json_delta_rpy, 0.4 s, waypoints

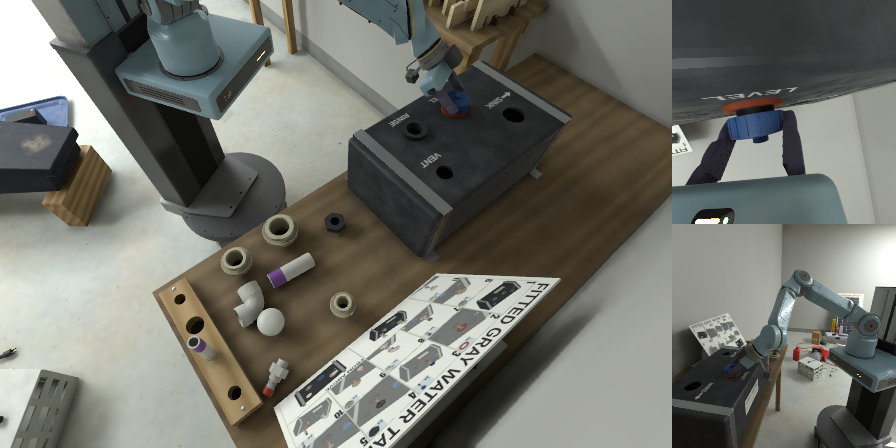R 739 65 196, 77 -9 -63, 12 99 0, 52. Camera 732 -648 729, -20 47 -86, 93 37 -1

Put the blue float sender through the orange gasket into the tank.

{"arm": {"position": {"x": 0.0, "y": -0.1, "z": -2.0}, "rotation": {"roll": 0.5, "pitch": 0.1, "yaw": 0.0}, "grip": 0.90}}
